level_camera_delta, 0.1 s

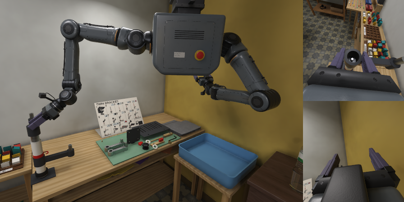R 392 107 1220, -10 -39 92, 99 -6 9, 94. L -583 326 708, -67 57 -47, -58 -1 82, 52. Base. Camera 1394, 1 26 97, 100 -2 0

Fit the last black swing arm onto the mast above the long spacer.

R500500500 L499518500501500501490 B500500500
